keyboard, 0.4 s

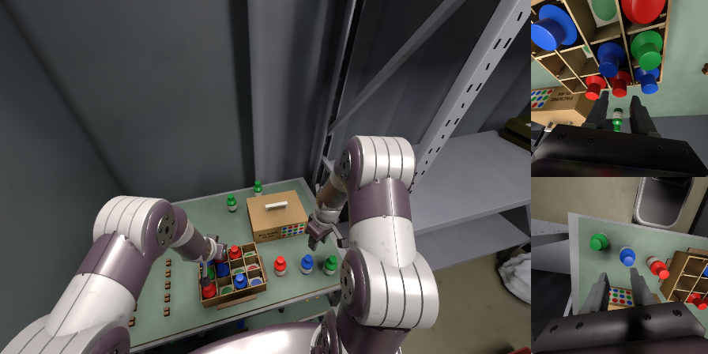R 175 681 399, 0 100 0, -81 0 -58, 38. L -170 738 402, 5 88 46, -99 -3 15, 38. Base. Camera 882, 0 69 73, 100 0 0

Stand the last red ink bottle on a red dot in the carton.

L> a55 r46 s37 k8 e2 j4
